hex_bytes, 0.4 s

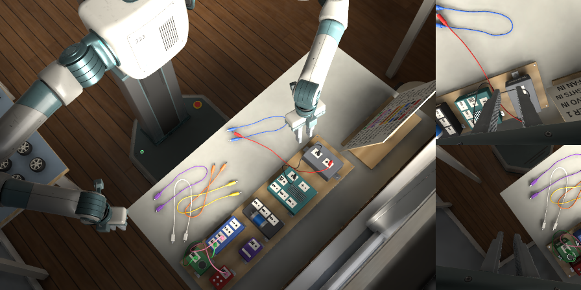R -428 1382 302, 1 100 0, 100 -1 -3, 22. L 200 1432 626, 6 99 -12, 86 1 50, 33. Base. Camera 1589, -7 92 39, 100 7 0

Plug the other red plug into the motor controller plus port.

800800800800800800D47A2B5E2888863CF1559BE4800800800
